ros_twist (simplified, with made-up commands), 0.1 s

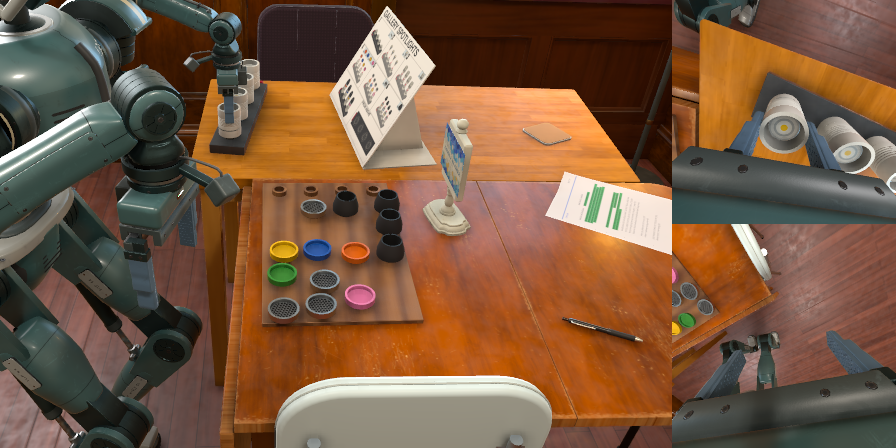R 399 -330 319, 1 0 -100, 0 -100 0, 110. L 176 519 87, 0 0 -100, -33 94 0, 54. Base. Camera 693 -911 838, -13 80 -58, 98 20 5

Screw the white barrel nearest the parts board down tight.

right_twist: {linear: {x: 0.000, y: 0.000, z: 0.000}, angular: {x: 0.00, y: 0.00, z: 0.00}}
right_gripper: {position: 0.110}
left_twist: {linear: {x: 0.001, y: -0.005, z: -0.003}, angular: {x: 0.00, y: 0.00, z: 1.82}}
left_gripper: {position: 0.059}
cmd_vel: {linear: {x: 0.000, y: 0.000}, angular: {z: 0.00}}
